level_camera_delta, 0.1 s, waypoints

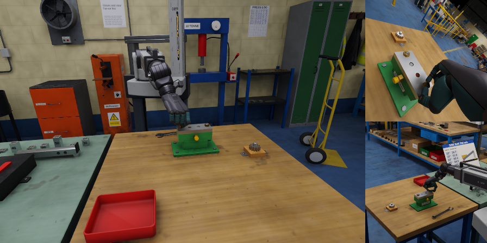R -15 297 710, -1 100 1, 58 1 -82, 0, tips 17 33 104, 18 61 104, 7 31 71, -8 28 66, -17 31 57. Base. Camera 394, -1 36 93, 100 2 0

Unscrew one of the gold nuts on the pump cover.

R504500500501397499500t501505497i502494496m500500499r500500498l500500500 B500500500
